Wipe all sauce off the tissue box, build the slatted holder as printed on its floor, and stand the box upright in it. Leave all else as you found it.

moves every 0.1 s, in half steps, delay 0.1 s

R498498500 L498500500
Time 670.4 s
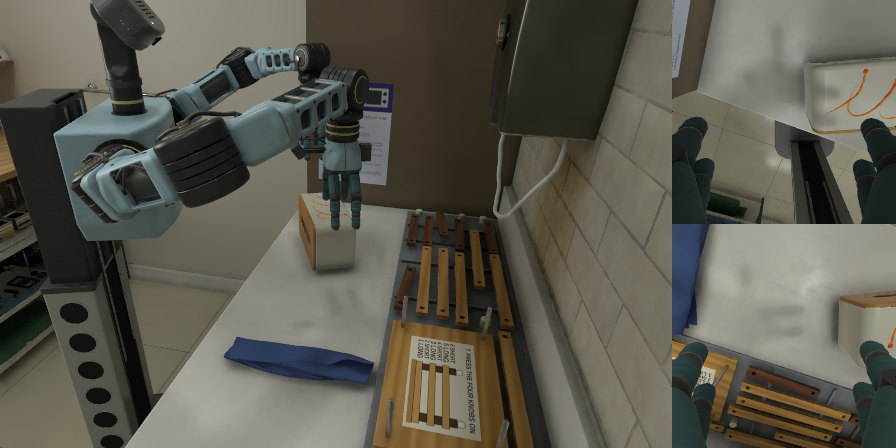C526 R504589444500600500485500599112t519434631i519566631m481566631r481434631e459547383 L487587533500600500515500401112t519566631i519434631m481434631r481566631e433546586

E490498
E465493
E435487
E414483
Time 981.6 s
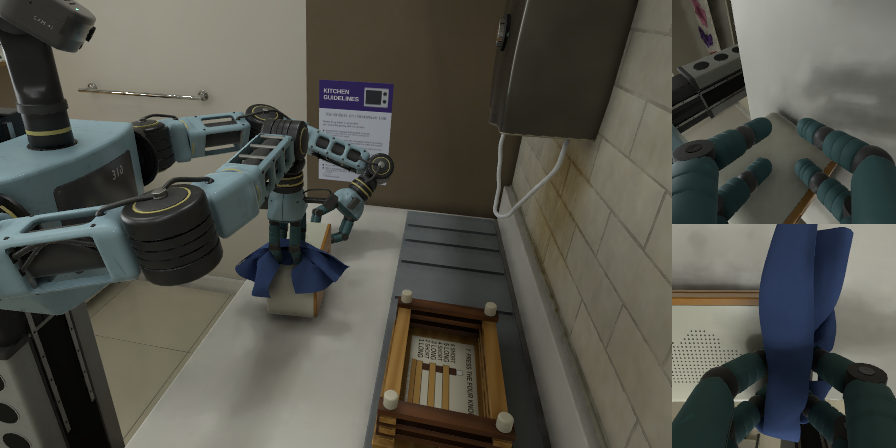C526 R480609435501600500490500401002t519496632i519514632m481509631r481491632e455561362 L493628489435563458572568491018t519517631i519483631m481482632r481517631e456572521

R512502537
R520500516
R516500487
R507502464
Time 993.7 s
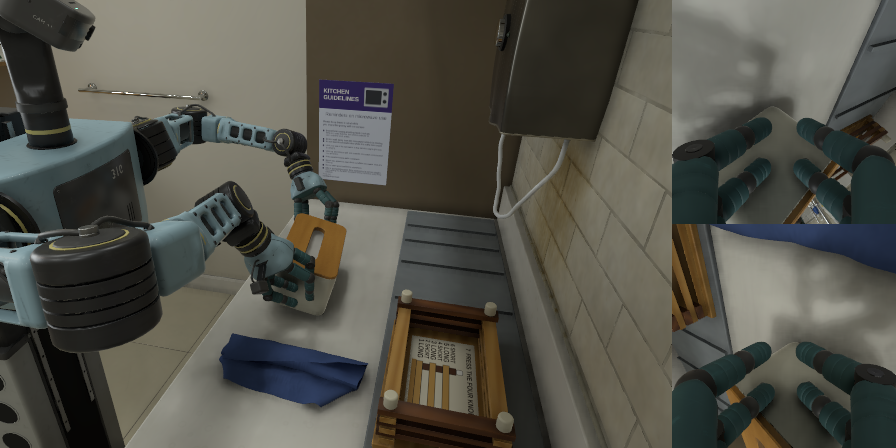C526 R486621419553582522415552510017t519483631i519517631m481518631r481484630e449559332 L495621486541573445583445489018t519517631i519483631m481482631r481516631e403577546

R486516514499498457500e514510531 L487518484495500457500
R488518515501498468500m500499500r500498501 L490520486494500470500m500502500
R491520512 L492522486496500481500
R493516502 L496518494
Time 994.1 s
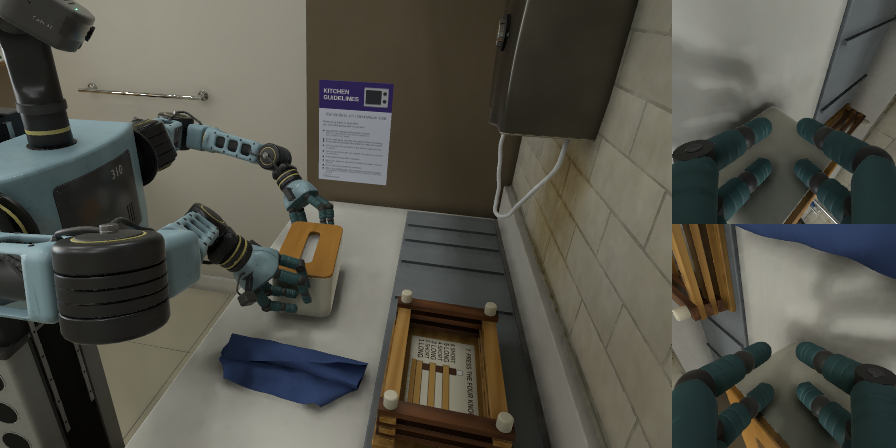C526 R485624420569569521428569509017t519483631i519517631m481518631r481484631e450561335 L494624486556561443569428491018t519517631i519483631m481482631r481517631e393582545

R493508491503498499500r500498501 L497510503498500499500
R494498487505496508500m500499500 L497498507502498511500
R497492486507496520500r500498501 L498490510509494523500r500501500
R499490487511494528500r500499500 L499486508514492531500
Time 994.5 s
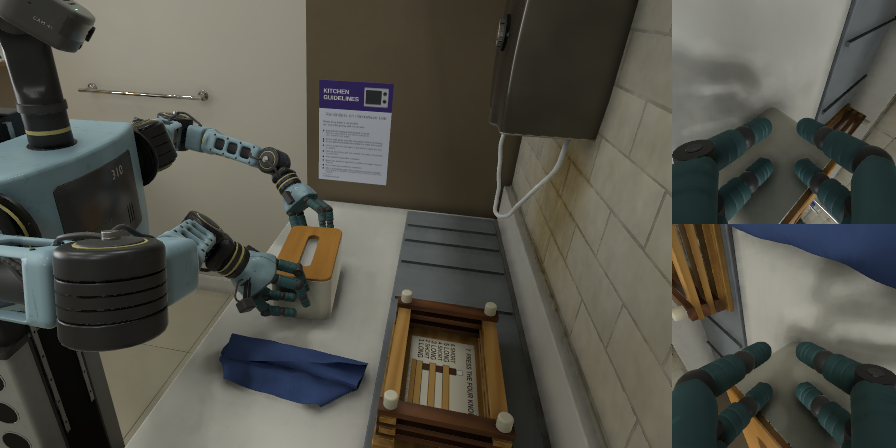C526 R485625419569569523428569509017t519483631i519517631m481517631r481482631e450562335 L494626486555561443570429491018t519517631i519483631m481483632r481517631e392582545

R501488492514494531500r500501500 L500484504517490534500m500499500
R501486496513494533500e483488472 L499484502516490536500
R501486498514494531500e484488475 L498482499517490534500
L498486499512494524500
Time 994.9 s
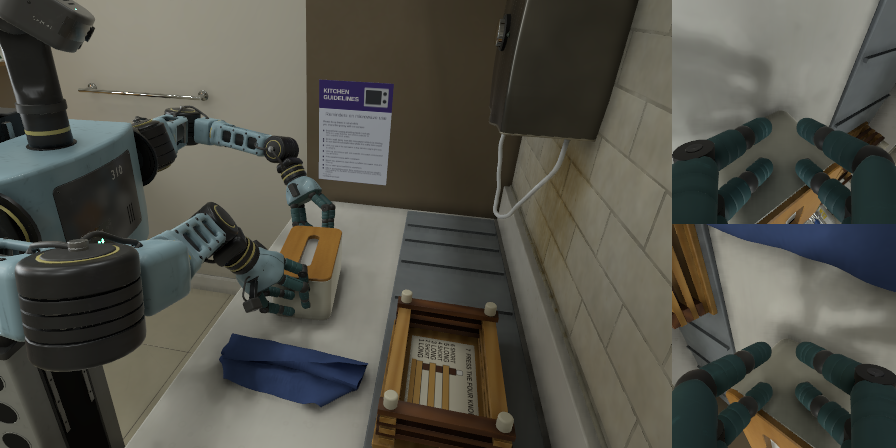C526 R485623418555578529417555510017t519483631i519517631m481517631r481483631e447561329 L494624488545575452582444489018t519517631i519483631m481483632r481517631e399578546

R498492499506498513500 L498490499508496514500
hold
hold
L497498497
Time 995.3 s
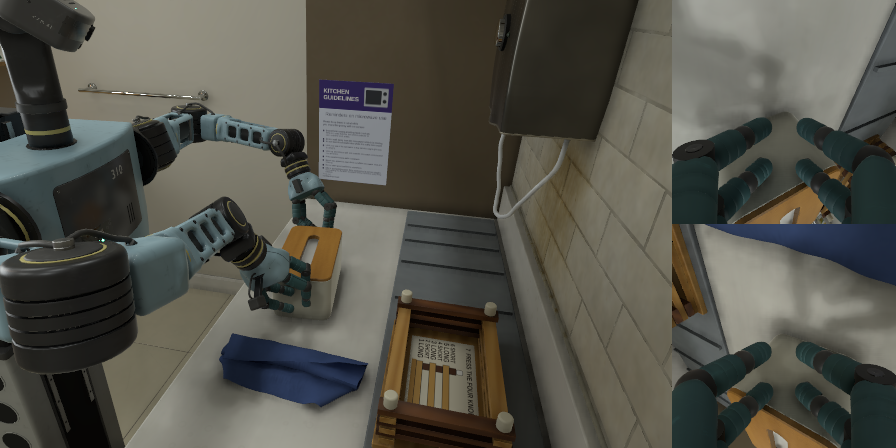C526 R485622418549581533413548511017t519483631i519517631m481517631r481483631e446559327 L494623488539581456587452489018t519517631i519483631m481483632r481518631e404576546

hold
hold
R498500495
hold
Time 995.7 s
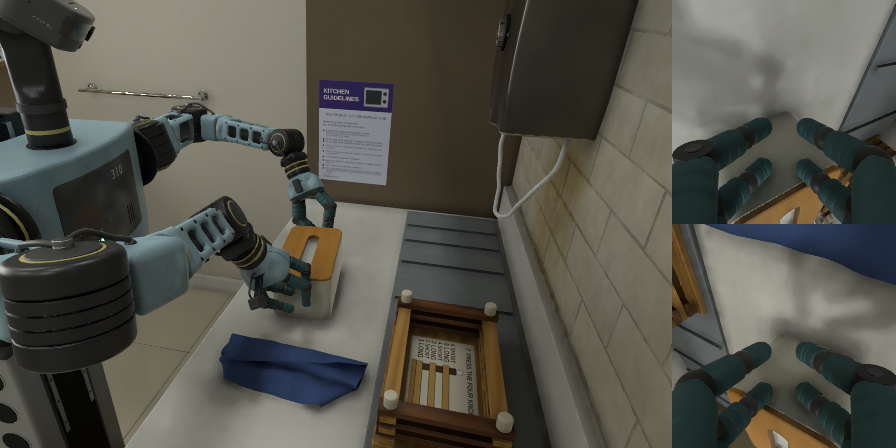C526 R485622418549581533413548511017t519483631i519517631m481517631r481483631e446559327 L494623488539581456587452489018t519517631i519483631m481483632r481518631e404576546

R499500504 L497498492
R501500513 L496498483
R501498520 L495498479
R502494518 L495494479
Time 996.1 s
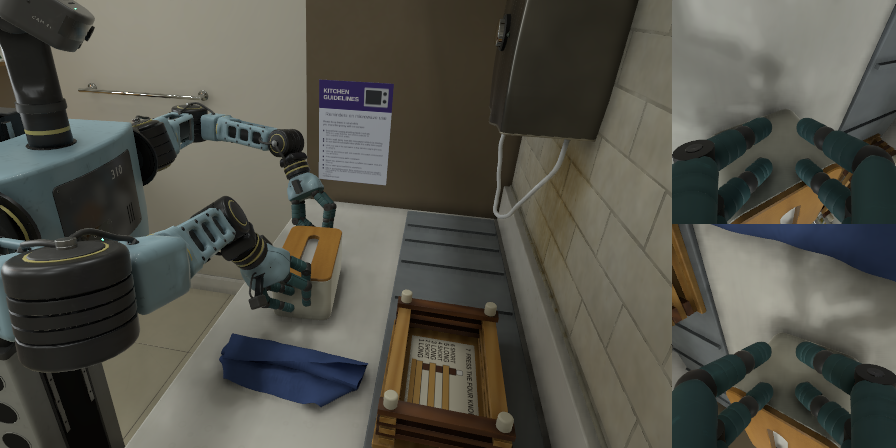C526 R485623419549581533413548511017t519483631i519517631m481517631r481483631e446560327 L494623486539581456587452489018t519517631i519483631m481483632r481518631e404576546

R499476513 L496476483
R498450512503498499500 L496450483
R496420511 L494420483m500501500r500500501
R496398511e487452501 L494400483
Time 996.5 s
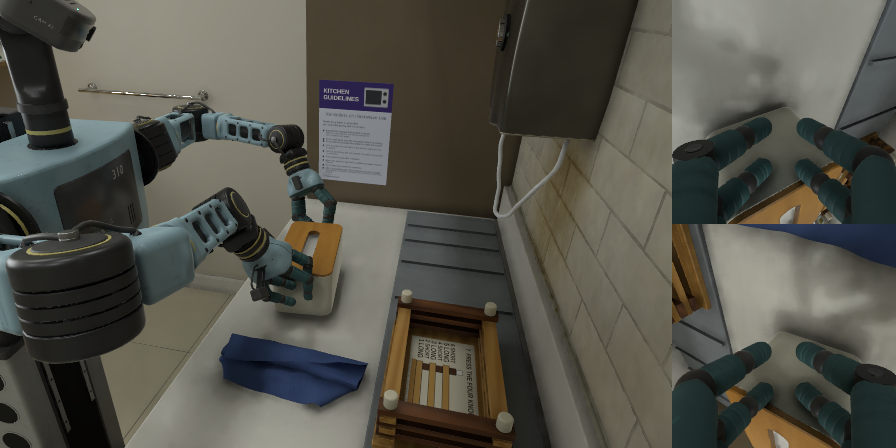C526 R485619420548582532413548511017t519483631i519517631m481517631r481483631e446558328 L494618486539581457587452489018t519517631i519483631m481482631r481517631e405576546

R496386511r500499500e484446502 L494388483
R501382509 L499386480
R513390494 L511392466m500502499
R527404474503500499500 L527406446
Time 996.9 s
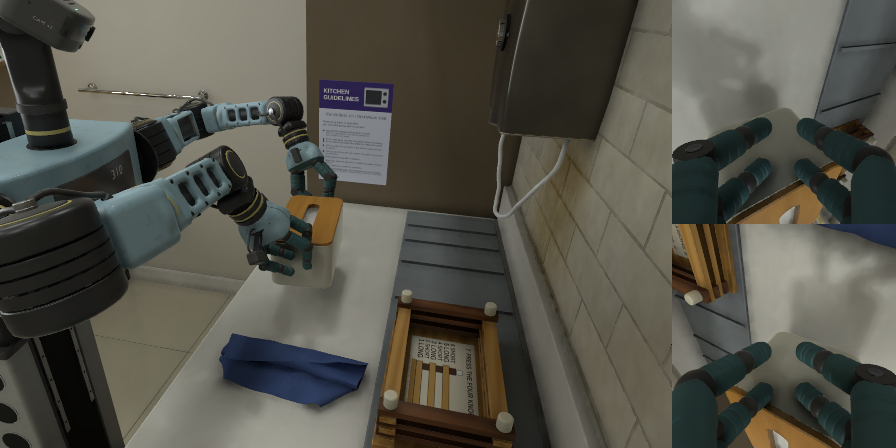C526 R485601419548582532413548511017t519483631i519517631m481517631r481483631e443551327 L494601486540581457587452489018t519517631i519483631m481482631r481516631e407575546

R545432449 L548434420497504501500
R561460429503502499500 L566462401m500503499
R571482416503502497500 L575484387498506499500e613446462
R575494411503504497500 L579494382498506499500r500502501
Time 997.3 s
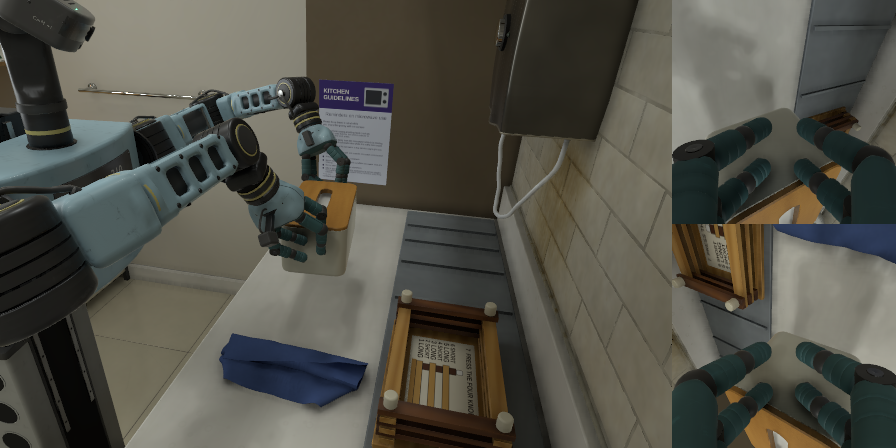C526 R493591410548582531413547512017t519483631i519517631m481517631r481483631e439549322 L502591476539581457587452488018t519517631i519483631m481481631r481516631e420569544

R575498411m500501501 L579498382498506499500m500504499
R573500410503504499500 L579500382498506499500
R575500411 L579502382498506499500
R575502411 L579502382m500504500
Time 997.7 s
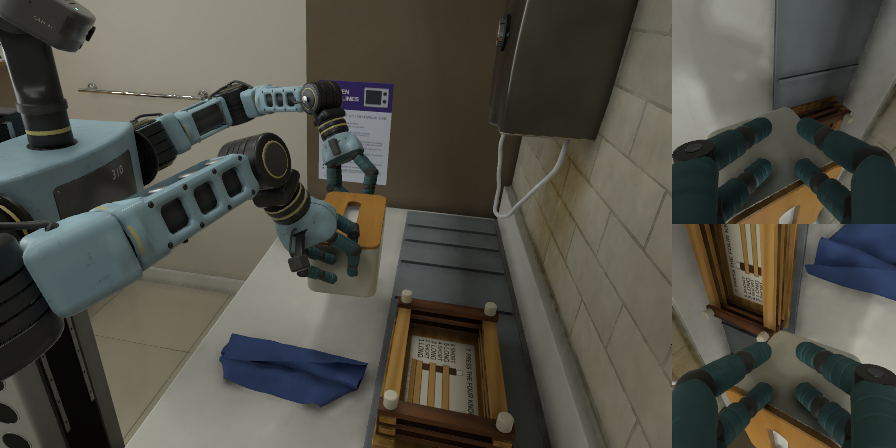C526 R505591394549582530413547514017t519483631i519517631m481517631r481483631e435553315 L516591460537582456587453486018t519517631i519483631m481482631r481517631e437561536

R575502411501502496500e492516486 L579502382497506497500
R575502411501504496500 L579502383
R575500411501504496500 L580500381497506497500
R575500411501504498500 L579500382498506499500
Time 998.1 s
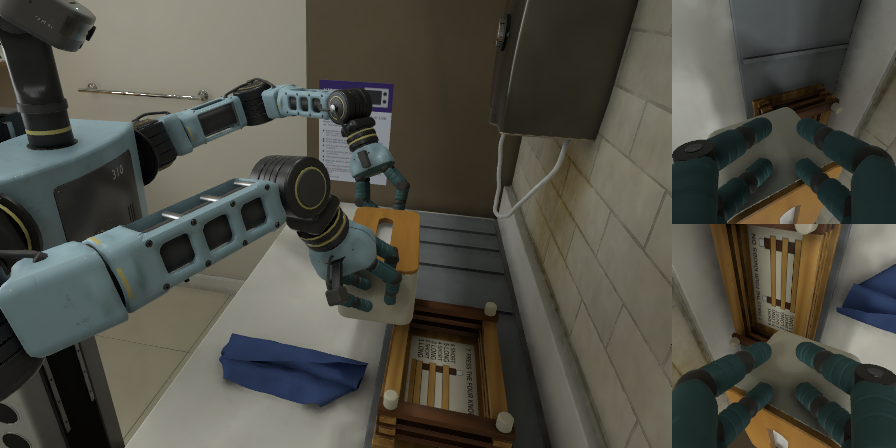C526 R518592378550581530413547516017t519483631i519517631m481517631r481483631e433556311 L530592444536581455587452484018t519517631i519483631m481483631r481517631e452557523

R575500411 L579500382m500503499
R574502413501504498500 L577500384498504499500
R570500418 L573500389496504499500r500501500
R563502425501502496500 L565502398497504497500
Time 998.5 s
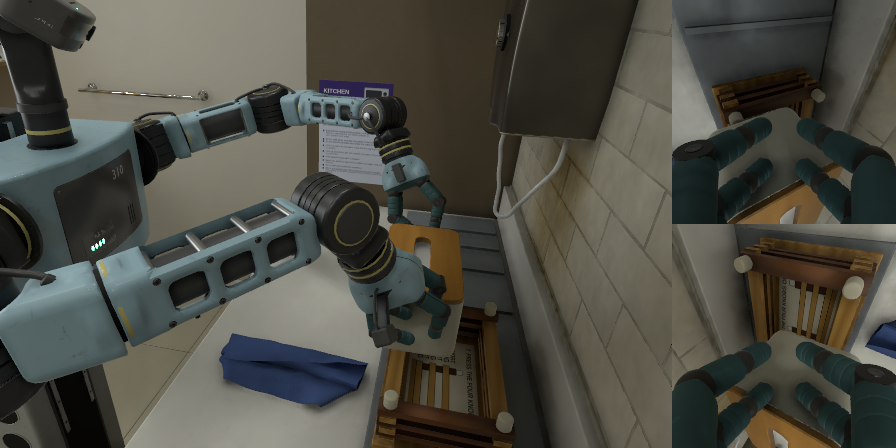C526 R530593362550582528413547518017t519483631i519517631m481517631r481483631e434559312 L544593427535582455586453482018t519517631i519483631m481483631r481517631e464556504

R549510446501502496500 L548510418496504499500
R534522466m500502501 L532520439
R518530487 L515532461
R508534501m500502500 L503534475r500500501
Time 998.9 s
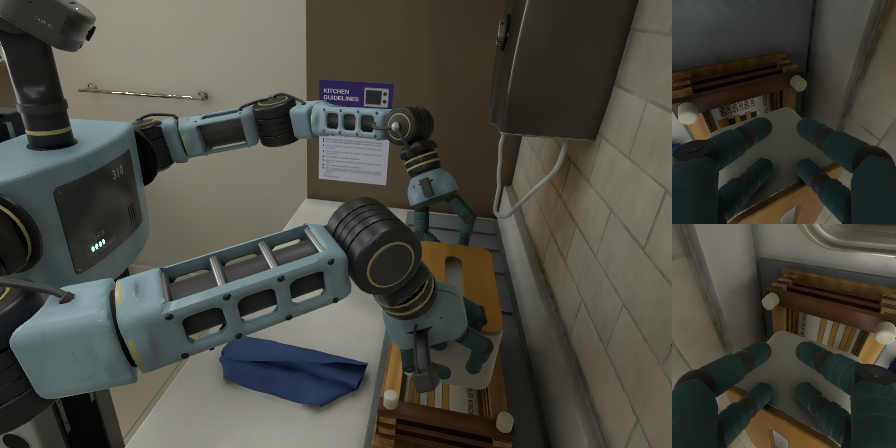C526 R538595351551581528414547519017t519483631i519517631m481517631r481483631e436561314 L553595416534582454586453481018t519517631i519483631m481484631r481518631e469558486

R503526510 L496528483r500499500
hold
R499504515 Lm500502499
hold
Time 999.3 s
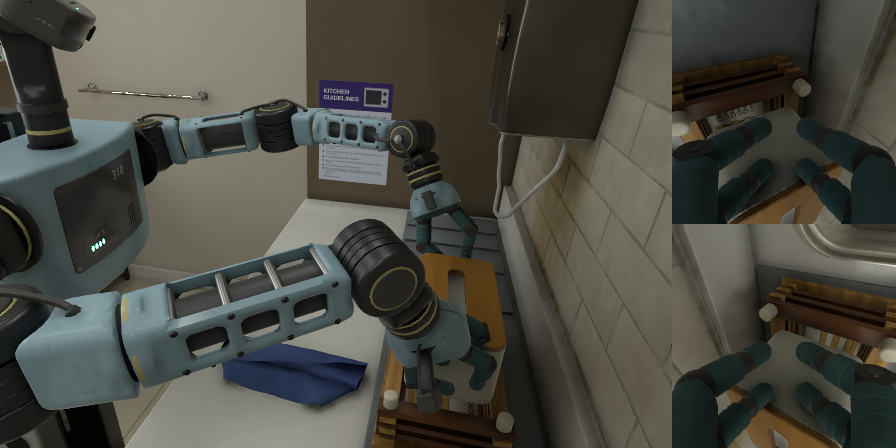C526 R539599350552581528414548520017t519483631i519517631m481517631r481483631e436563313 L554599415535581453586452481018t519517631i519483631m481483631r481518631e470561484

Rm500501501
Lr500499500
R498500516 L493500491
R500508517 L493508491m500502500
R500514517 L493514491
R500518517 L493518491
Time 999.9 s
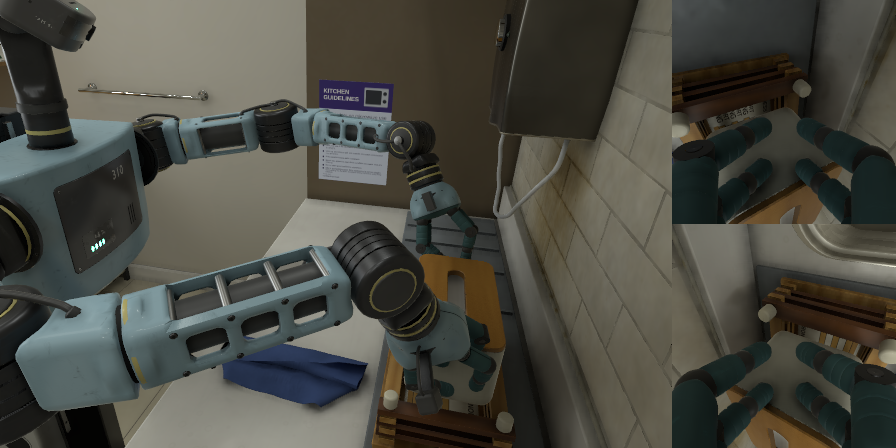C526 R539600350552581527414548519017t519483631i519517631m481517631r481483631e437563313 L554600415535581453586452481018t519517631i519483631m481483631r481517631e470561484

R500520517 L493520491m500503500
R500520517 L493520491
R499524515m500501501 L491524490
R499528515 L492530488r500499500
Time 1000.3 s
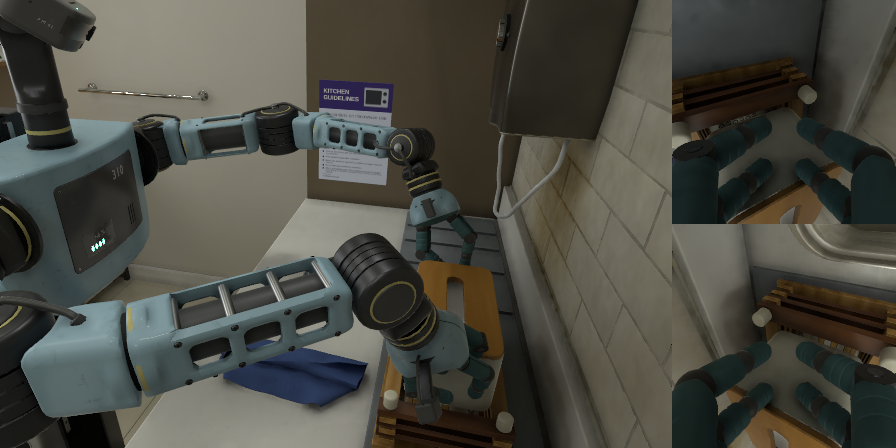C526 R539603351552581528414548519017t519483631i519517631m481517631r481483631e437565313 L554603416535581453586452481018t519517631i519483631m481483631r481517631e470563484

R499536515 L492536488
R499540515r500498501 L492542488
R499544515 L492546488
R498546516 L491546490
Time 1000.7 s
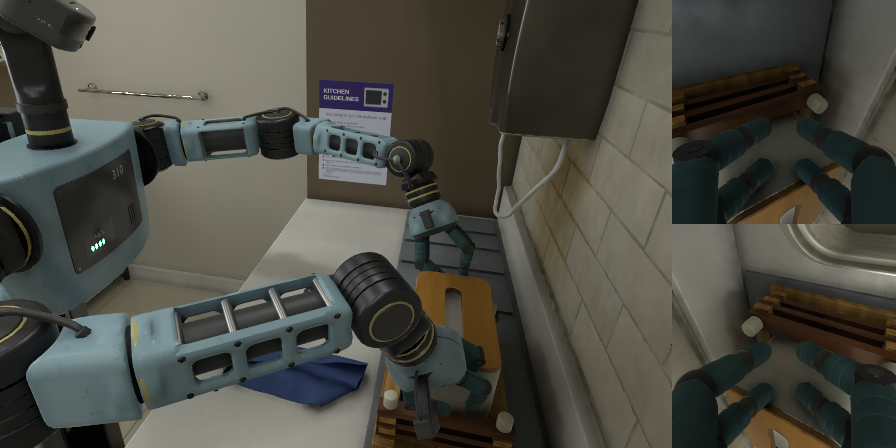C526 R539609350552581527414548519017t519483631i519517631m481517631r481483631e437567313 L554609416535581453586452481018t519517631i519483631m481483631r481517631e470565485

R498540516 L491542490
R499534515 L492534488r500498500
R499522515 L492524488m500502500
hold
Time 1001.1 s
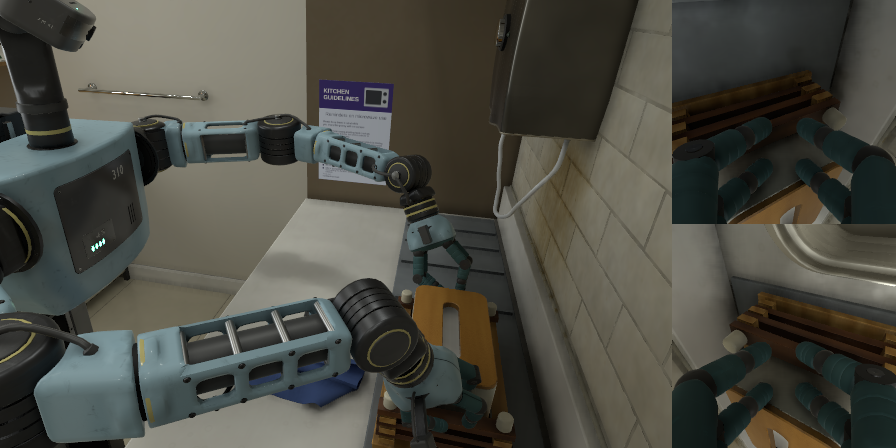C526 R539616351552581528414548519017t519483631i519517631m481517631r481483631e437570313 L554616416535581453586452481018t519517631i519483631m481483631r481517631e471568485

hold
hold
hold
R499500515
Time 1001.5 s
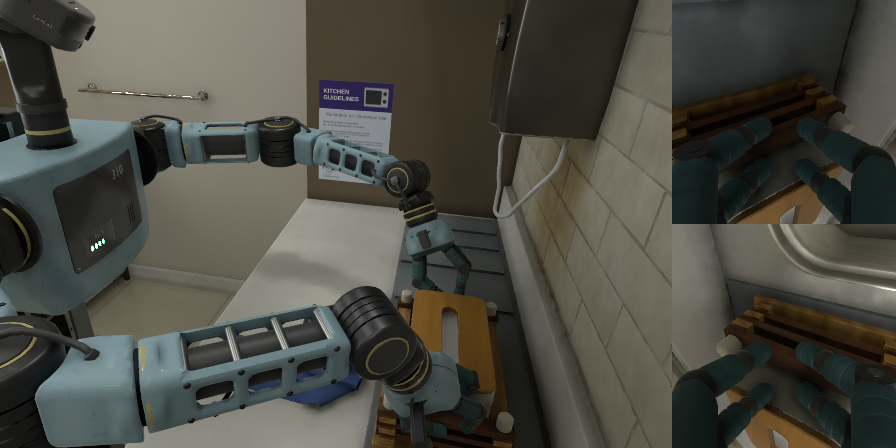C526 R539618350552581528414548519017t519483631i519517631m481517631r481483631e437570313 L554618416535581453586452481018t519517631i519483631m481483631r481517631e471569485

R498500512 L493502491r500498499
R494498498 L496498505
R492488482 L500490522
R490464470 L504464534
R486438463t500499500i500501501m500501500e489476489 L503438542t500501500i500499500m500499500r500501500
R478428468e482468487 L493428540m500498500
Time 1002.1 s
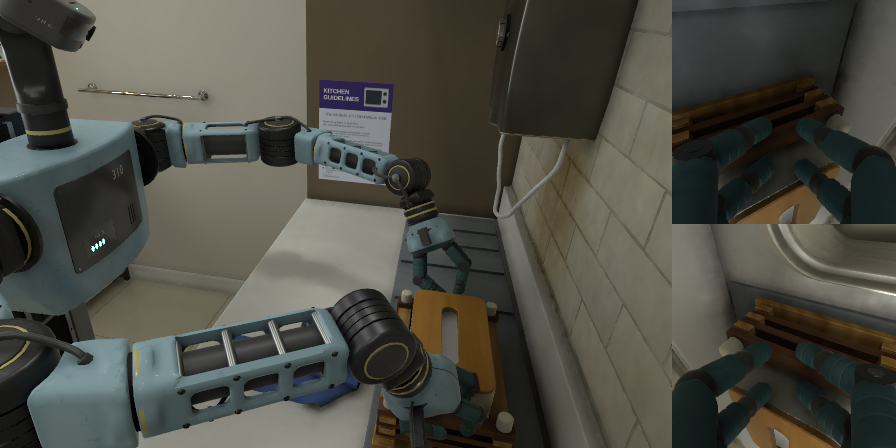C526 R539616348552581528414548519017t519483631i519517631m481518632r481482632e436570312 L554617418534581453586452481018t519517631i519483631m481485631r481516631e471569486

R471434476t500497499i500503500m500503499r500498499e480472484 L484434537t500503500i500497500m500495500r500504500e490466531
R463448484t500497500i500503500 L475448533i500497500r500504500
R459458489t500495500i500505500m500505500r500496500 L467460530t500505500i500495500m500494500r500506500
R452470490r500496500 L459470529
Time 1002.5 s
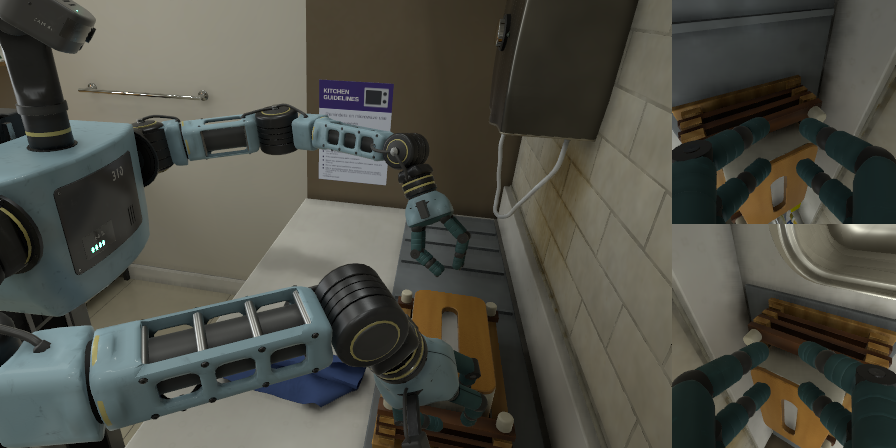C526 R535606344552581528415548519022t519480631i519519631m481520631r481480631e432566309 L553606424535581453586452481023t519520631i519481631m481481631r481519631e469564492

R445472494t500495500i500506500m500505500r500494500 L452472531t500505500i500495500m500494500r500506500
R442474495i500504500r500496500 L447474531i500496500m500496500r500504500
R439474496t500495500i500505500m500505500r500495500 L447474531t500505500i500494500m500495500r500505500
R439474496i500504500m500504500 L447474531
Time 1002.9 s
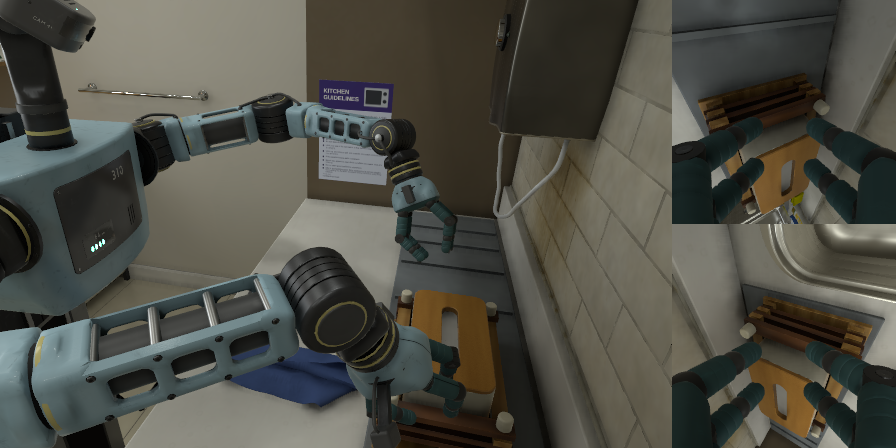C526 R527601342552581528415548519033t519475631i519525631m481525631r481475631e425564304 L546601428535581453586452481033t519525631i519476631m481475631r481525631e466560501

R439474496t500496500i500505500m500505500r500495500 L448474529t500504500i500495500m500495500r500505500
R444476496t500497500 L451476528t500503500
R450478496 L456478526
R467486498 L469486518r500501500
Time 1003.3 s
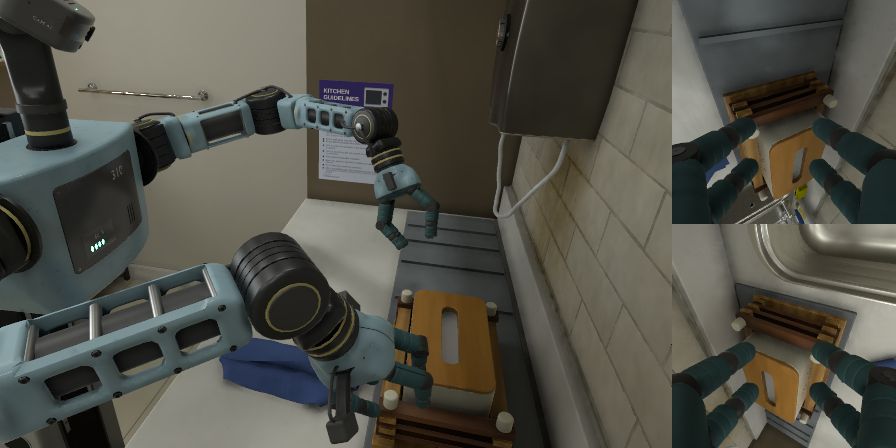C526 R518597341552581528415548519043t519470631i519530631m481529631r481471631e417564299 L538597433535581453586452481043t519530631i519470631m481471631r481530631e461558510

R481492499
hold
hold
hold
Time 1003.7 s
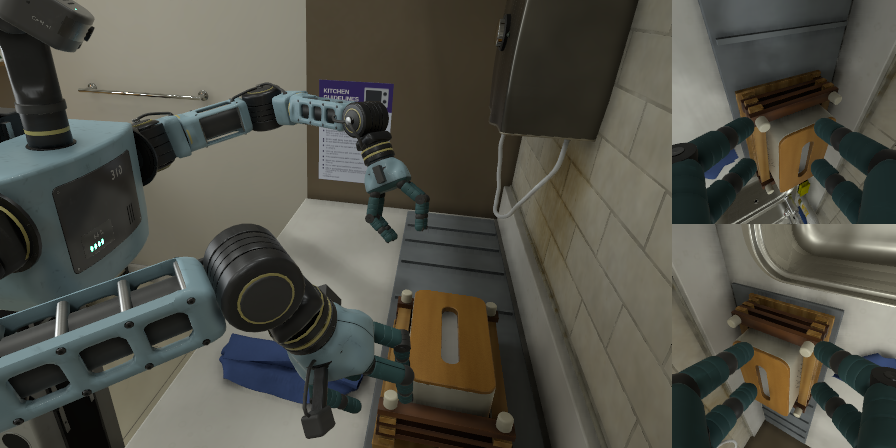C526 R514596341552581528415548519044t519470631i519530631m481530631r481470631e414564298 L535596435535581452586452481045t519530631i519470631m481470631r481530631e459558513

hold
hold
R499498504 L496498505
R499498504
hold
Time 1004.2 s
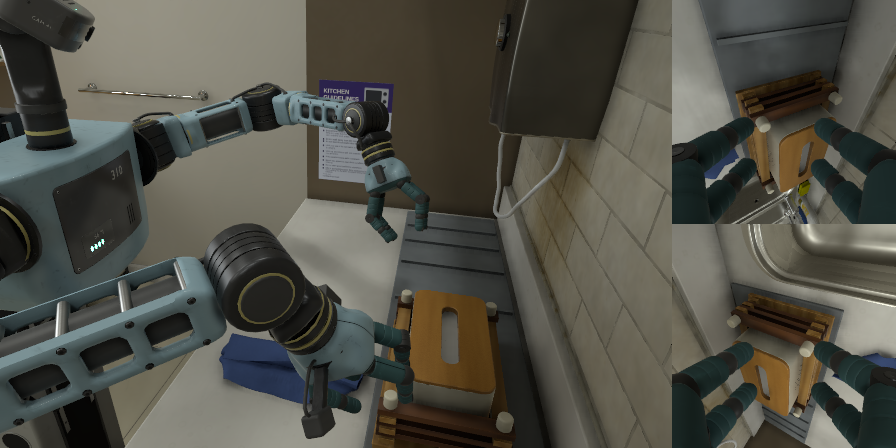C526 R514596341552581528414548519045t519470631i519530631m481530631r481470631e414564298 L535596435535581452586452481045t519531631i519470631m481470631r481530631e459558513

hold
hold
hold
hold
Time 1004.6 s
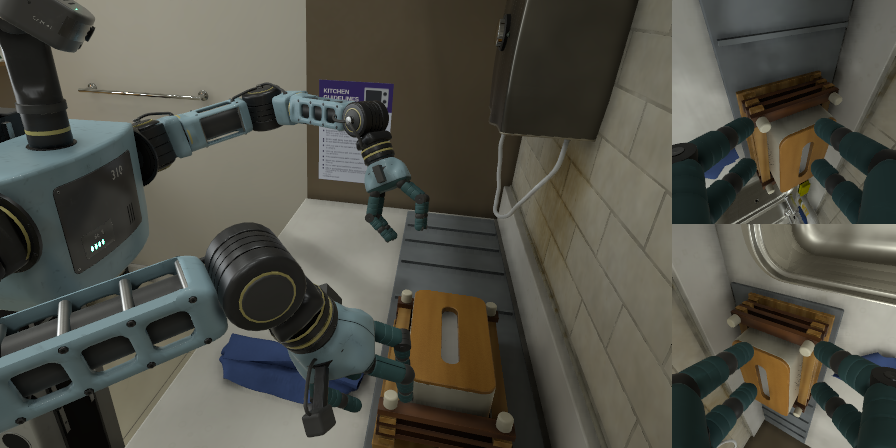C526 R514596341552581528414548519045t519470631i519530631m481530631r481470631e414564298 L534596435535581452586452481045t519531631i519470631m481470631r481530631e459558514

hold
hold
hold
hold
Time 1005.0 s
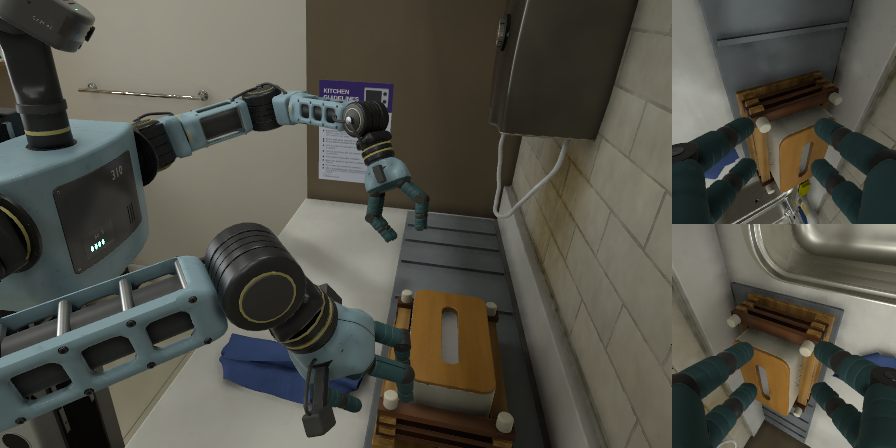C526 R514596341552581528414548519045t519470631i519530631m481530631r481470631e414564298 L534596435535581452586452481045t519531631i519470631m481470631r481530631e459558514

done
